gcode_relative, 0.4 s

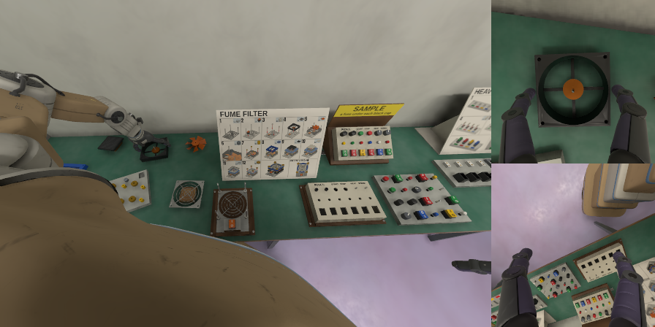R 271 -363 313, 0 0 -100, 0 100 0, 126, tips 0 -74 146, 0 74 147. L 329 681 31, 25 23 -94, 66 -75 0, 124, tips 0 71 146, 0 -70 147. Base. Head 28 55. Camera 80 35 644, 50 27 -82, 47 -88 0

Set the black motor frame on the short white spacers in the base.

T2 G91 G1 X-0.2 Y0.2 Z-5.7 A0.0 B0.0 C0.0 S114.1
T2 M100 (thumb) 0.0 -3.3 1.8
T2 M100 (index) 0.0 7.1 2.4
